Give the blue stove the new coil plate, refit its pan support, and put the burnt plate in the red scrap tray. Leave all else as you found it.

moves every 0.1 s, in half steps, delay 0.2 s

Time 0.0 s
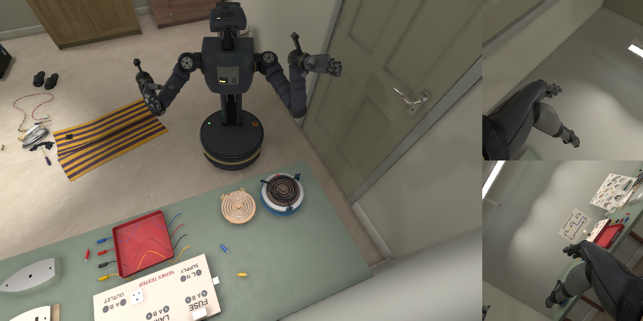C558 R419689452592485465464492407096t515488623i521606624m504606625r487607622l472604602e377776516 L574646437478483404409540513096t515512623i521394624m504394625r487393622l472396602e579744484

hold
R500496500 L500496500
R500486500e500486500 L500486500e500486500
R500474500e501474503 L500474500e500474500
R499462502e501464503 L499462502e500464500
R499454502e499454497 L501454503e500454500
R500448500e496448494 L500448500e499448497
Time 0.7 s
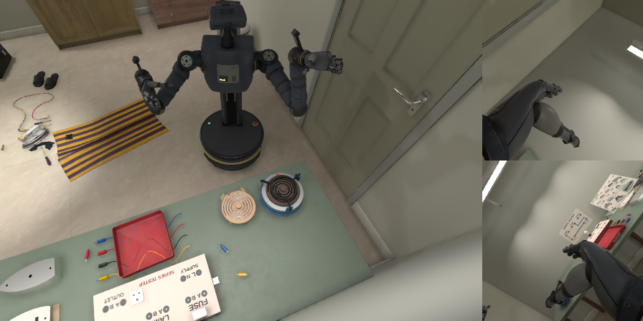C558 R419684452592485465464492407096t515488623i521606624m504606625r487607622l472604602e377771516 L574641437478483404409540513096t515512623i521394624m504394625r487393622l472396602e579739483

R500450500e496450494 L500450500e499450497
R500458500e498458499 L500458500e500458500
R500462500e501462503 L500462500e500462500
R500458500e500458500 L500458500e500458500
R500460500e502460501 L499460502e500460500
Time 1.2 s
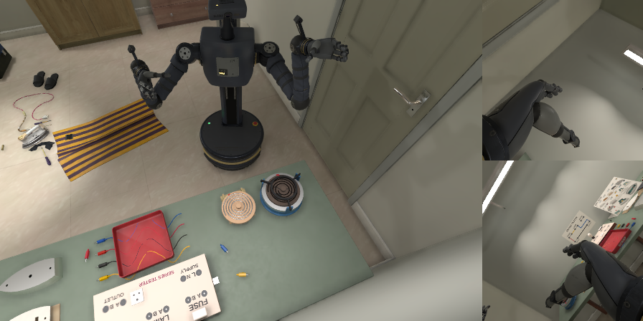C558 R419671452592485465464492407096t515488623i521606624m504606625r487607622l472604602e376758515 L574628437478483404409540513096t515512623i521394624m504394625r487393622l472396602e578726483

R500458500e500460500 L499458502e500458500
R502460501e500460500 L500458500e500460500
R500462500e500462500 L500462500e500462500
R500462500e500464500 L500464500e500464500
R500462500e502464501 L500464500e500464500
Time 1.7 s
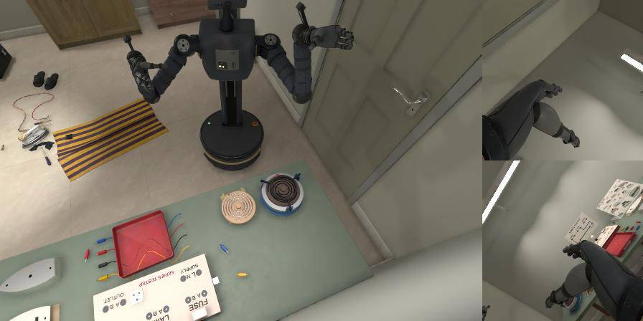C558 R419660452592485465464492407096t515488623i521606624m504606625r487607622l472604602e376747515 L574617437478483404409540513096t515512623i521394624m504394625r487393622l472396602e578715483

R500462500e501462503 L500462500e500462500
R499466502e503466505 L500464500e501466503
R499476502e506474508 L501474503e503474505
R500488500 L501488503
hold
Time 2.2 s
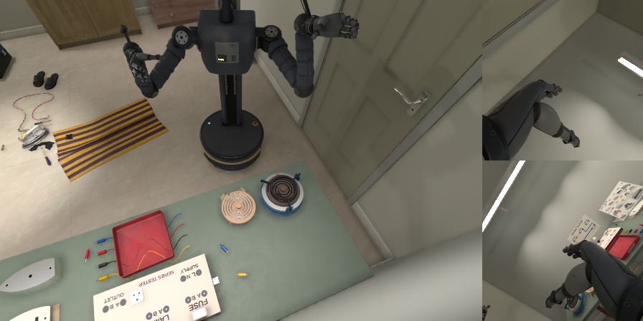C558 R419651452592485465464492407096t515488623i521606624m504606625r487607622l472604602e377737516 L574608437478483404409540513096t515512623i521394624m504394625r487393622l472396602e579706484

hold
hold
hold
hold
L500500500 B505500502
R500500500 B515500506
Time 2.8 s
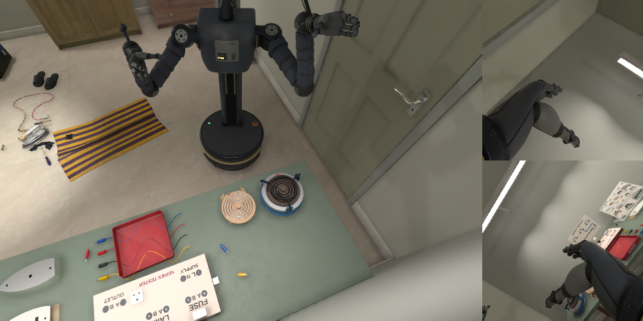C558 R419650452592485465464492407096t515488623i521606624m504606625r487607622l472604602e377737516 L574607438478483404409540513096t515512623i521394624m504394625r487393622l472396602e579705484

B527500511
B539501515
B549501519
B556501521
R503500497 B561501523
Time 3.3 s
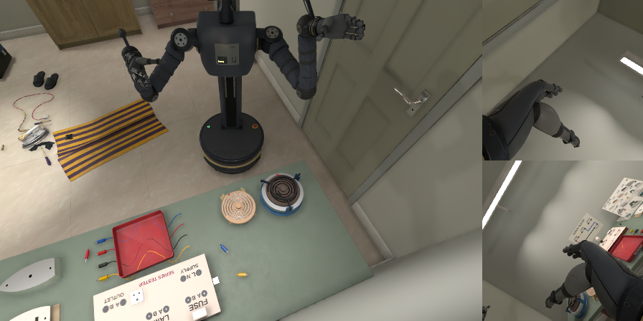C558 R424650437594485468467492406096t515488623i521606624m504606625r487607622l472604602e380737495 L579607428482483403409540510096t515512623i521394624m504394625r487393622l472396602e583706471

B563501525
L503500499 B563502525
B561501524
B556501520
B548501518
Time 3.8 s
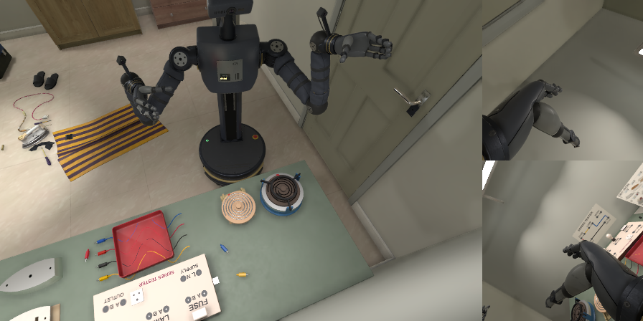C558 R438651397596485477476492403096t515488623i521606624m504606625r487607622l472604602e388737451 L593608403491483402408540501096t515512623i521394624m504394625r487393622l472396602e593706447

R496498505 B538501516
B527500510
B515500504
L496496507
hold
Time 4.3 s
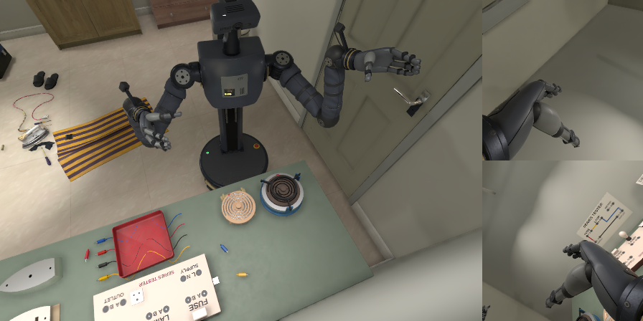C558 R448651373597486482481492402096t515488623i521606624m504606625r487607622l472604602e395737428 L603608387496483402408540497096t515512623i521394624m504394625r487393622l472396602e599706434

hold
hold
hold
hold
hold
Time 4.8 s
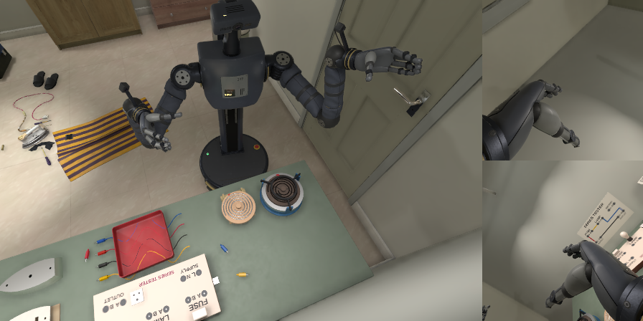C558 R448650374597485482481492402096t515488623i521606624m504606625r487607622l472604602e395737428 L603608387496483402408540496096t515512623i521394624m504394625r487393622l472396602e599706434

hold
hold
hold
Lt500501500i500499500
Lt500506498i500493497m500496498r500499499
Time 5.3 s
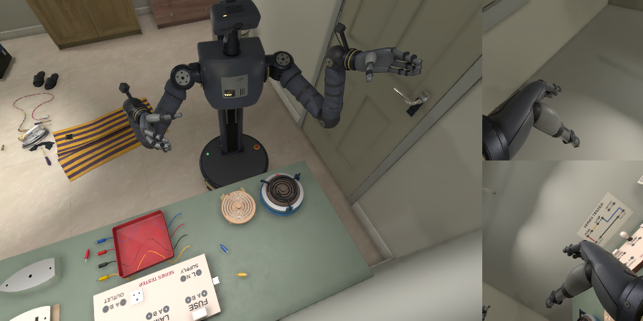C558 R448650373597485482481492402096t515488623i521606624m504606625r487607622l472604602e395737428 L603608387496483402408540496096t515512623i521394624m504394625r487393622l472396602e599706434

Lt500514493i500484491m500489494r500492496l500496497
Lt502520487i500479485m500481487r500484490l499489492
Lt502518486m500482486r500482488l498486488
Lt497510490i500490490r500489491l498485487
Lt498504496i500495495m500494495r500493494
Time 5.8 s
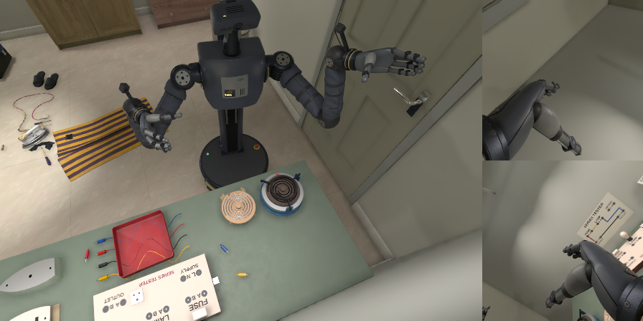C558 R448650373597485482481492402096t515488623i521606624m504606625r487607622l472604602e395737428 L603608387496483402408540496096t516530614i521377615m504379616r487381614l472389598e599706434

Lt499501498r500495495
Ll499496496
Ll499496495
Ri501500500r500494501l500499500
Ri502500500m501500500r500467498l502482507
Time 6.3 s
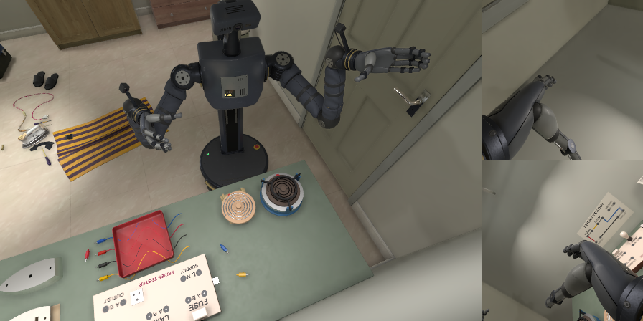C558 R448650373597485482481492402096t515488623i521606624m504606625r487607622l472604602e395737428 L603607387496483402408540496096t515536606i521370607m504370608r487370605l470377586e599706434

Rm502500500r502439474l505451500
Ri502500500m502500500r502447453l507439474
Rr504473453l505459452
Rl503486463
Rr500499492l500500483
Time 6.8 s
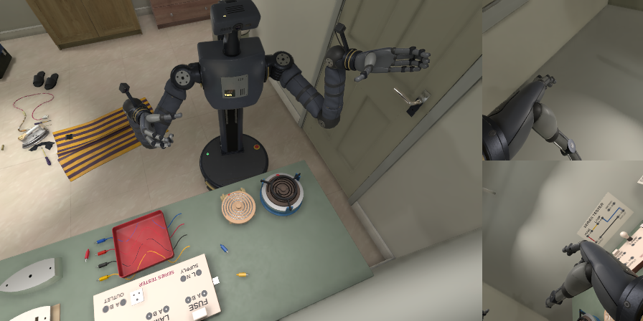C558 R448650373597485482481492402096t515488623i524605624m506606625r490542585l478543589e395737428 L603607387496483402408540496096t515536606i521370607m504370608r487369604l469375583e599705434

Rr500500498
R503502499501500503500t500507501i500490501m500493500r500500496l501501497 L498506499501502496500t500495505i500506504m500505504r500505504l501504504
R507508498503502509500t500512501i500485501m500488500 L492518498503504490500
R514514496507506519500t500513501i500487500m500488500 L489532496506508483500i500505504m500505504r500504504l501502503
R521520494512508529500t500512500i500489500m500488500 L483546493509512473500t500498502i500503503m500504503r500504504
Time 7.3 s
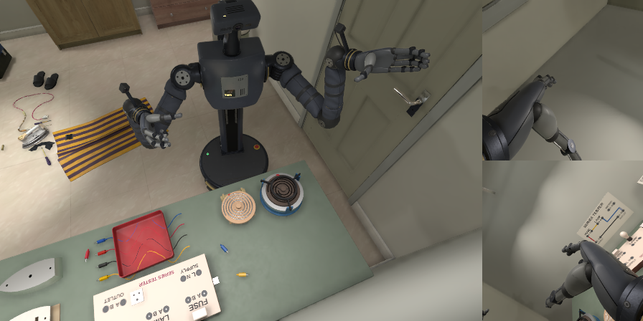C558 R448651373598487482481493402093t515492624i524598626m506602625r490540567l479539560e393736428 L602609387495484401409542498096t515534609i521374610m504372610r487372607l470378586e600707435

R523524493512508533500t500513500i500488500m500488500 L480556491510514468500t500498502l501501502
R523526493514508536500t500512500i500488500m500488500 L478558491509516467500t500498502i500499500m500499500l501503503
R523524493514508536500t500512500i500489500m500488500 L478556491510516468500t500494504i500504502m500502501e539540569
R521524492514508536500t500510500i500495500m500489500 L478554491511516466500t500499500i500501500m500499500e540528572
R521524492514508536500t500502500i500496500m500495500 L478554491511516466500t500495502i500504502m500502501e535522568
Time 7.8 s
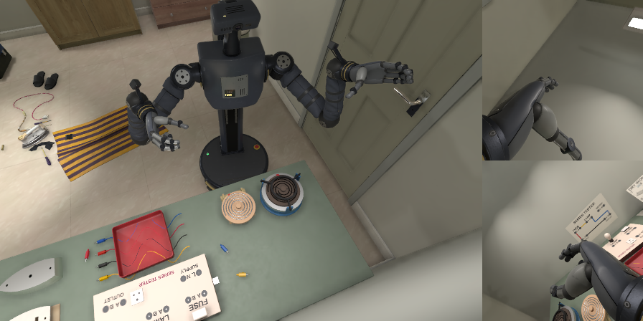C558 R454658371595517475476497403052t515513624i524578625m506582625r490540566l479539560e384723426 L596623385480495402424564512096t515529613i521377613m504376614r487377611l471381590e608720449

R522522490514508536500t500502500m500497500 L480552489510516468500t500502499i500498500m500500501e535512568
R522522490512510533500 L480550489510516468500t500499501i500499500m500501500
R521520492512510533500t501510498i499495499m500494498r500501498l500500498 L480550489511516466500t500494503i500503501m500503501
R523520493514508536500t500502500i500499500m500499500r500501500l500500499 L478552491511516466500t500502499i500499500m500499500
R523520493514508536500i500501500l500500501 L476556490510516468500i500498499
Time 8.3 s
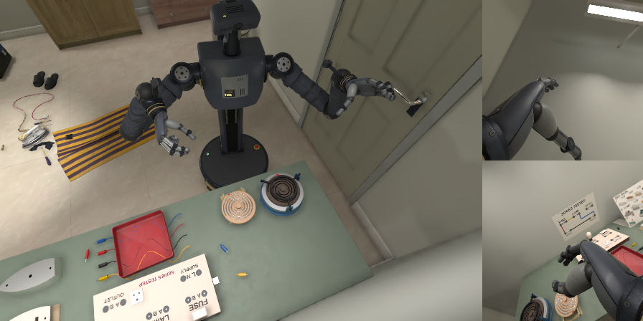C558 R460666368582550472468500405038t515520624i524572625m506573625r490540566l479539560e384707418 L590638382467514406451582529096t515526615i521379614m504378615r487377611l471381590e617722468

R523520493514508536500r500500501l500500501e526442466 L475562488510514468500
R521520492514508536500e516430476 L471568486511514466500
R526526492508506534500e512438483 L469568486511516466500
R534538486500504534500e513452485 L468566488510516468500
R542550482493500534500e515462486 L471564486510516468500
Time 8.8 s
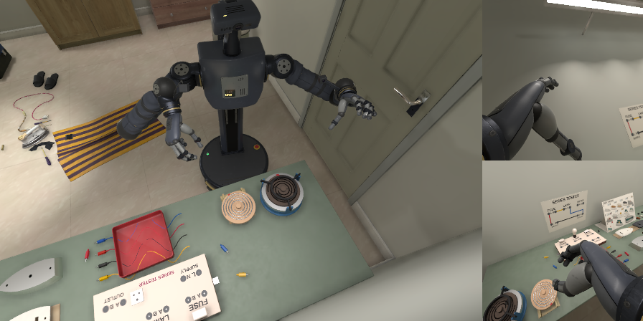C558 R465673366558578475461499408036t515521624i524572625m506572625r490540566l479539560e390691410 L582656379463534414484589542096t515529614i521378614m504377615r487377611l471381590e625714484

R543556482487496534500e524478483 L473562487511516466500
R543554484485496535500e531492481 L474558490511516466500e511466512
R538548485483496534500e531486481 L472558489510516468500e503482490
R538544487483494534500e528468486 L471558486510516468500
R538548487485494535500e528464486 L473556487511514466500
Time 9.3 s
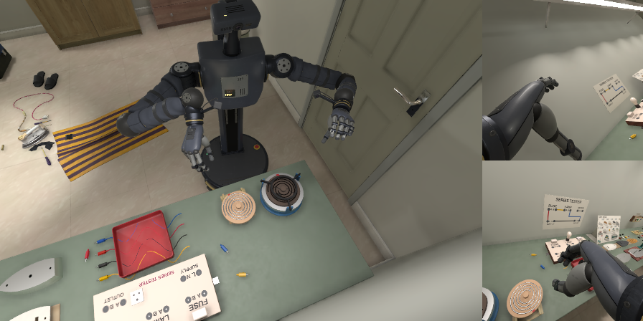C558 R475687362531589467465478409036t515521624i524572625m506572625r490540566l479539560e397684405 L575673376464554424519584551096t515529613i521378614m504377615r487377611l471381590e629703488

R538550487485494533500e535470484 L470556488511516466500
R538554485486492531500 L468558488511516466500
R536550486488486524500 L468562488511516466500
R526542490494474513500 L467564485511514466500
R517532493496464507500 L464564486510514468500
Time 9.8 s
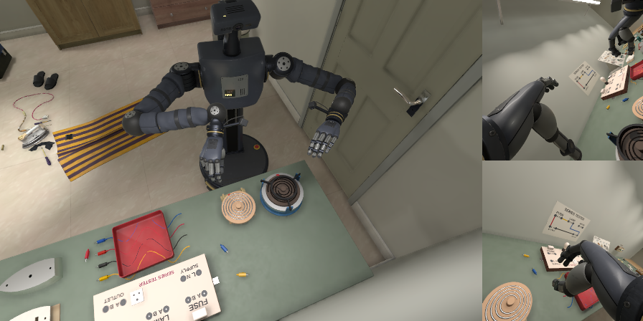C558 R485700357505589455482456412036t515521624i524572625m506572625r490540566l479539560e406679401 L567690373474572435551567554096t515529613i521378614m504377615r487377611l471381590e626706478

R514528494497462503500 L463562486510516468500
R517530493499462504500 L464562486511516466500
R520532492499462504500 L466564487511514466500
R520532492497462503500 L469564486510514468500
R520532492497460503500 L466562487509516467500
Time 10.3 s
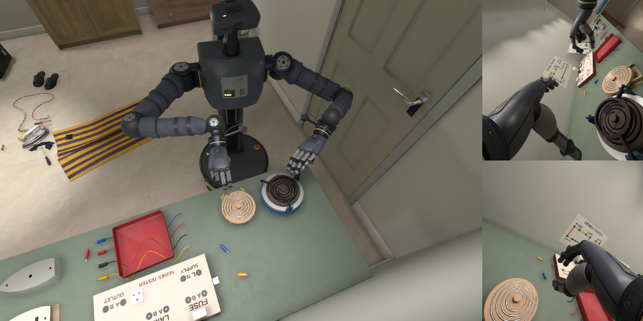C558 R490709355514588455514453413036t515521624i524572625m506572625r490540566l479539560e398684405 L558708369491584446576541550096t515529613i521378614m504377615r487377611l471381590e621710465

R520534492499460504500 L468562488509516467500
R522536490499462504500 L473564491511514466500
R522532490499466504500 L481560494510512470500
R517524493499474502500 L489546496507512477500
R509514497500484500500 L496530499505508485500
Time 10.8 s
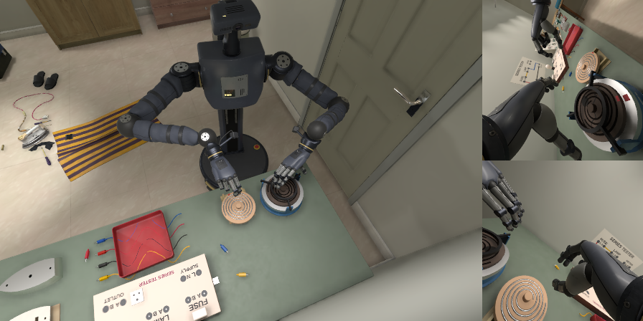C558 R497719353526588461547453425036t515521624i524572625m506572625r490540566l479539560e393688407 L551726366511588454591510541096t515529613i521378614m504377615r487377611l471381590e614712453

R504506499500492500500 L498514499
hold
R500500500 L499502502
R500500500
hold
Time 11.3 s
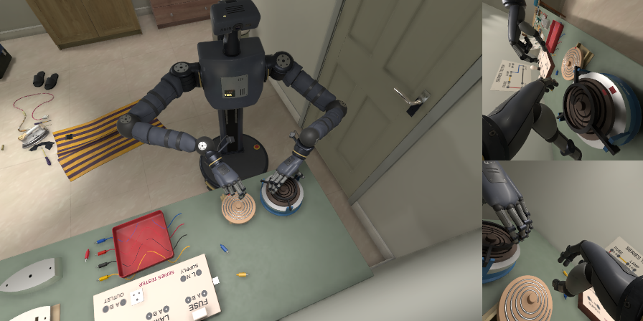C558 R499722352529588463555453431036t515521624i524572625m506572625r490540566l479539560e393689408 L550732366517588456593500537096t515529613i521378614m504377615r487377611l471381590e613712451

L500498500
hold
hold
hold
L500498500
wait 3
L499508504
L498518506
L498530508
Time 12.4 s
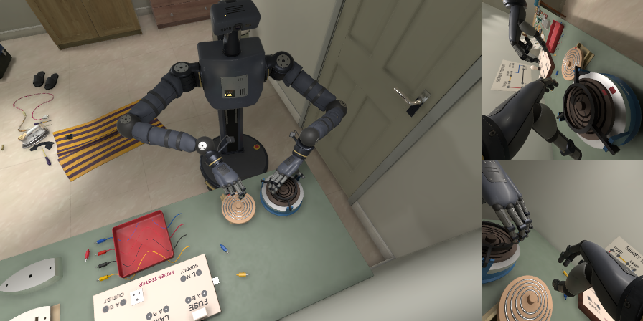C558 R499722352529588463555453430036t515521624i524572625m506572625r490540566l479539560e393689408 L550733366517588456593500537096t515529613i521378614m504377615r487377611l471381590e613712452

L496536507
L496534505
L499530504
L502520501e503502505
L502512501t500496502i500504503m500505503r500504503l500502502e503498503
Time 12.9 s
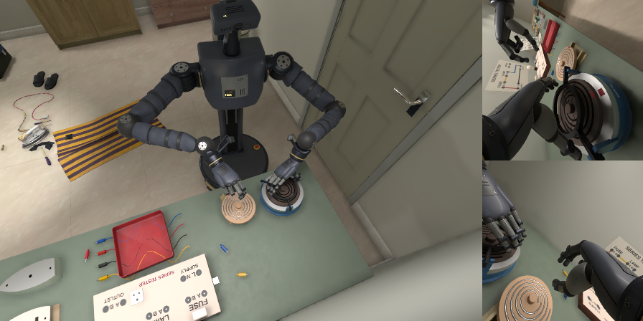C558 R499722352529588463555453430036t515521624i524572625m506572625r490540566l479539560e393689408 L549741368517588456593500537096t515529613i521378614m504377615r487377611l471381590e613716454

L500506500t500495503i500505504m500506504r500505504l501503503
L498506499i500505504m500506504r500505504
Li500504502m500505503r500506504l500503503
Lt500499501i500500499m500505503r500506504l500504504
Lt500498501i500499499m500505503r500506503l500504504
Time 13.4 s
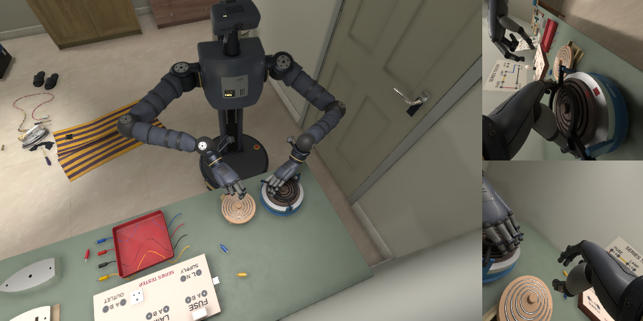C558 R499722352529588463555453430036t515521624i524572625m506572625r490540566l479539560e393689408 L549743367517588456593500537096t515524616i521383617m504384620r487384616l472384594e613716455

Lt500497501m500500501r500506503l500505504
Lt500496502m500500499r500506503l500504503
Lt501496502r501500500l500504503
Lt501497502r500499499l500507505
Lt501497502
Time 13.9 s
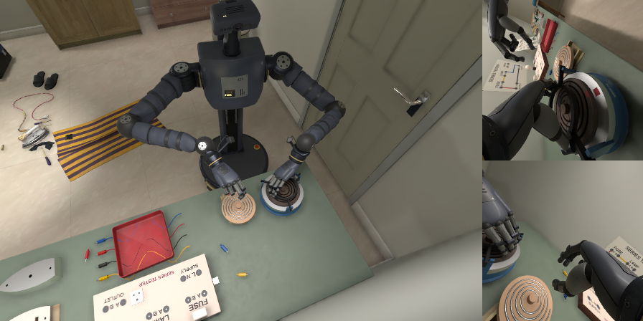C558 R499722352529588463555453430036t515521624i524572625m506572625r490540566l479539560e393689408 L549743367517588456593500537096t514520619i521382616m504385620r487390620l472391599e613716455

Lt501496503m500499500l500505503
Lt501495503
Lt501494503
L499500502m500501500l500495497
Lt502485504i500505502m500504501r500502501l500493495
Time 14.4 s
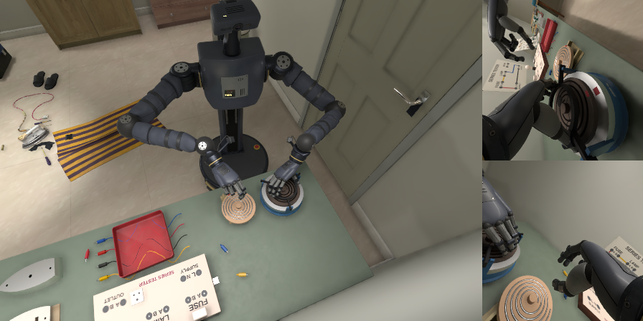C558 R499722352529588463555453430036t515521624i524572625m506572625r490540566l479539560e393689407 L549743367517588456593500536096t513518621i521381616m504384620r487388619l472398604e613716455

L498496499t503476506i500511505m500507502r500503501
L498488499t503471505i499514505m500510502r500505502
L500478500t502476504m500510502r501506502
L499472502
L499474502m500510502r501504501
L500482500t498479504
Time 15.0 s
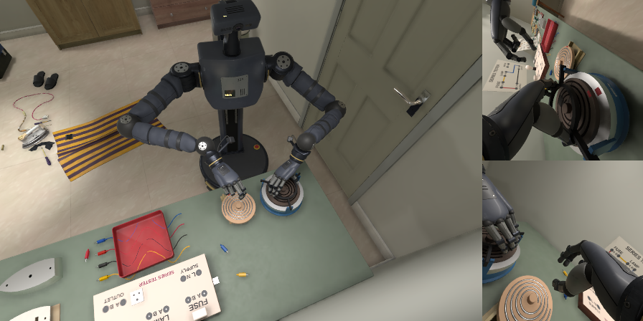C558 R499722352529588463555453430036t515521624i524572625m506572625r490540566l479539560e393689408 L549740367517588456593500536096t515509623i521384617m504385620r487389620l472394601e614714454

L500490500
L500496500500498500500t497478504r501504501
hold
Lt496477504m501509502
L500496500
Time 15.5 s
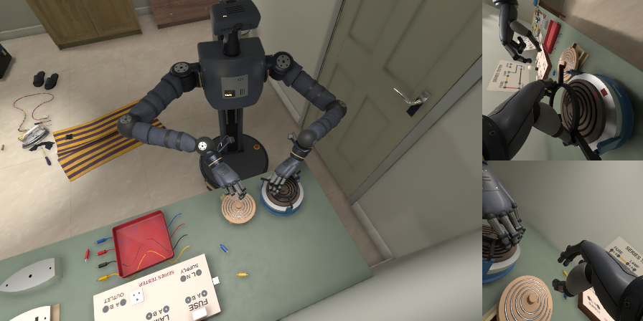C558 R499722352529588463555453430036t515521624i524572625m506572625r490540566l479539560e393689408 L549737367518588456593500537096t515511623i521384617m504385620r487389619l472394601e614714453

L503482499
L507468490
L526468464
R502500501 L543476438
R514502502502506501500 L553488427t498478504i500511504m500510502r502505502
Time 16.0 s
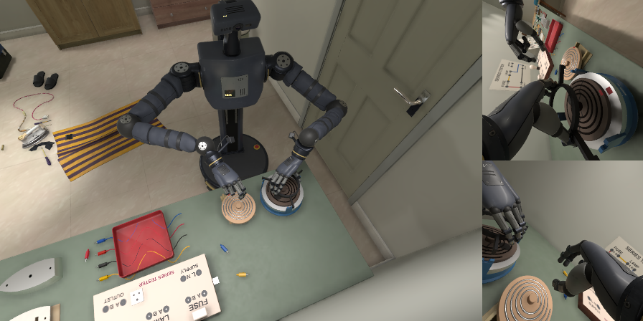C558 R499722352529588463555453430036t515521624i524572625m506572625r490540566l479539560e393689408 L552732364518588456593500537096t513511623i521384617m504385620r487389619l472394601e613711451

R527504507506514502500 L554498423
R548506513511522504500 L557502422
R562506518515528505500 L556502424i499511504r501503501
R568508518515532505500 L556500424
R568508518515532505500e608488465 L553500427
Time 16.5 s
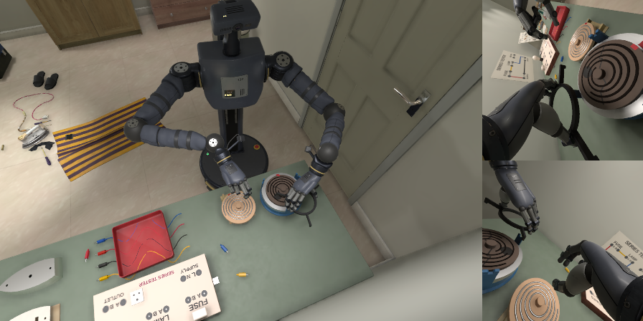C558 R508723354522592467544460419036t515521624i524572625m506572625r490540566l479539560e406689401 L567732343517588457593500537096t513511623i522385617m504385621r488389620l472394601e606709442

R566508517515532505500 L542500442
R566508517515532505500 L527498462
R568508518517532507500 L514498482
R568506518517532507500
R565510519515530505500 Lt500479504i498511504r501504501
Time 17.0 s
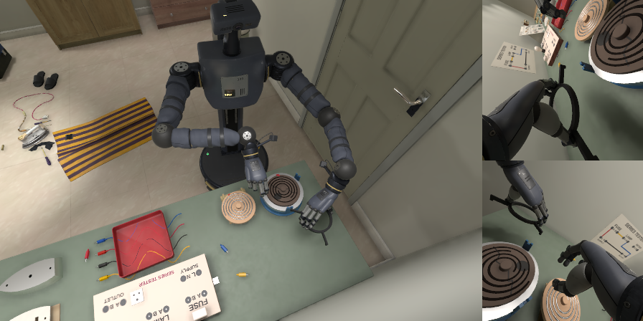C558 R526726359508597477518476405036t515521624i524572625m506572625r490540566l479539560e436687394 L577732329517588457593500537096t513511623i522385617m504385621r488389620l472394601e598704433

R563514518515530505500
R563526518516526503500
R563536518516518503500
R550536514512508502500
R534530511509502499500
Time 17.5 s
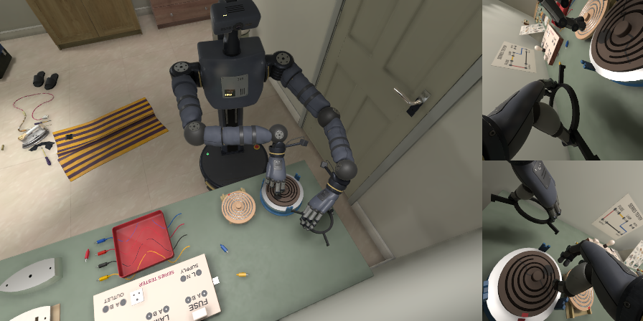C558 R544732365500600491494491401036t515521624i524572625m506572625r490540566l479539560e464688399 L577732329518588456593500537096t514511623i521384617m504385621r488389620l472394601e598704433

R517518507
R505508504
hold
Lt498480503r501504501
hold
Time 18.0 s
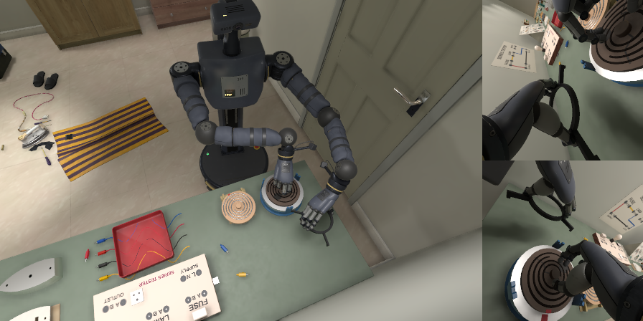C558 R549737366500600495493495400036t515521624i524572625m506572625r490540566l479539560e469690401 L577732329518588456593500537096t514511623i521385617m504385621r488389620l472393601e598704433

hold
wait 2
Lm500510502r501505501
hold
R497498501
hold
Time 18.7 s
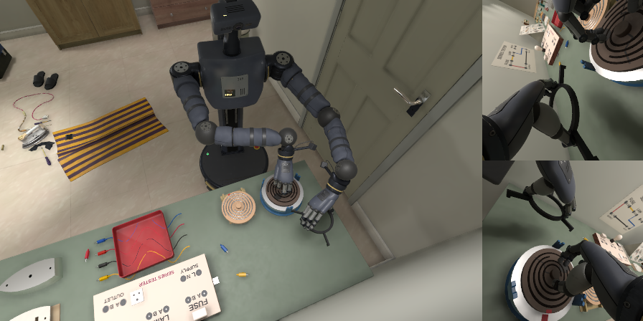C558 R549737366500600495493495400036t515521624i524572625m506572625r490540566l479539560e469690401 L577732329518588456593500537096t514511622i521385618m504386621r488390620l472393600e598704433

hold
R500504500t500503500i500497500m500497500
R500512500t500507499m500497499r500500499
R499520502t500503500m500498500r500499500
R497524501t500507498i500497499m500497499r500500499l500500499 Lt497480504r501505502
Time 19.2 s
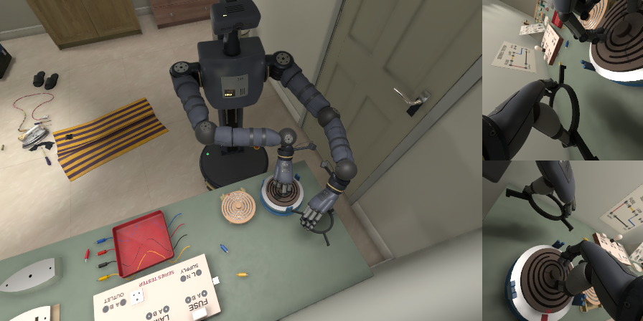C558 R549738366500600495493495400031t515524624i524570625m506570625r490540566l479539560e469691401 L577732329518588456593500537096t514511622i521385618m504386621r488390620l472393600e598704433

R497522501t500498500i500500501m500500501r500500501l501500500
R497516501500502500500t500501500i500497500m500497500
R497508501t500501501i500496500m500496500l500500501 Li499509504r501503501
R499504502i500494500m500495500
Rt500503500m500496500
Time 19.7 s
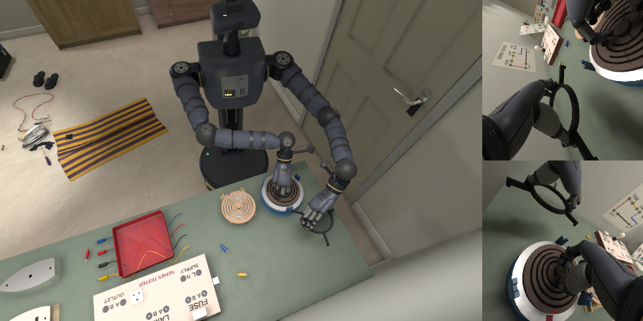C558 R548742367500600495493495400024t515527624i524566625m506566625r490540567l479539560e469693401 L577732329518588456593500537096t512512622i521385618m504386621r487390620l472393600e598704433

Rt500504500i500499500m500495500r500500499
Rm501500500
Rt500504500i500501500m500501500 Lt499480504
Rt500505500
Rt500505500
Rt500506498i499495498m500496498l500500499
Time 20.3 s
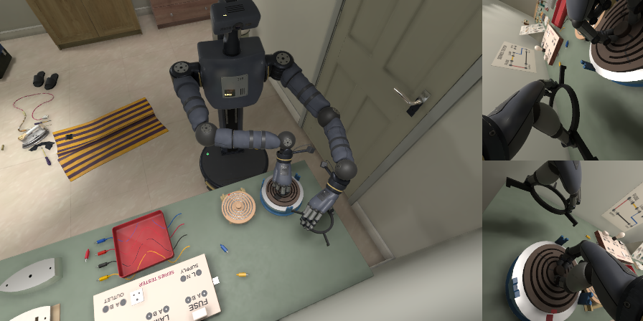C558 R548742367500600495493495400019t515531625i524565626m506565626r490540566l478539560e469693401 L577732329518588456593500537096t512512622i521385618m504386621r487390620l472392600e598704433

Rt502518494i498488497m500489496r500501498l501500497
Rt503529487i498483494m499484493r500500497
Rt504532486i498483494m499484493r500500497l501501497 Lt500480504i498509503
Ri497483494r500500497l501500497
Rr500500497l500500498
Rt504531486r500500497l500500498
R498502499r500500497l500500498
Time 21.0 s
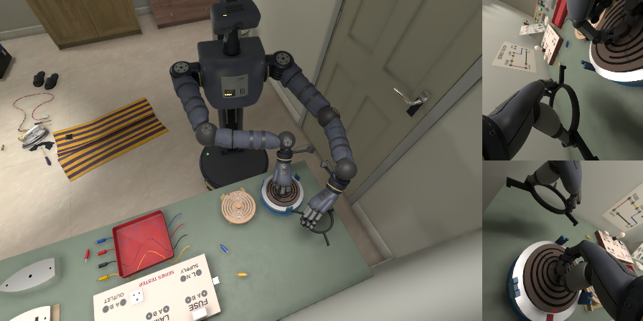C558 R548743367500600495493495400014t515533624i524562625m505562625r490540561l479539555e469693401 L577732329518588456593500537096t513512622i521385618m504386621r487390620l472392600e598704433

R498500499497500501500e500506500
R497496501496500501500r500501498l500501498
R497494503492500498500
R499490504490500497500
R498486506488500498500r499501499l500501499
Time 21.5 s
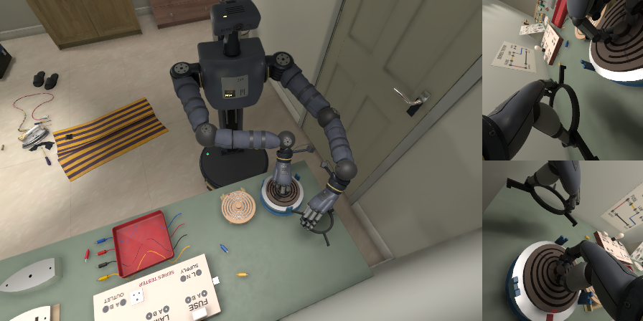C558 R548742367501600492493492401014t515533624i524563625m505562625r490541558l479540552e468694401 L577732329518588456593500537096t513512622i521385618m504386621r487390620l472392600e598705433

R498486506486500498500
R498486506486500498500
R496486505486500498500r500501499
R496482507486500498500
R496482507486500498500
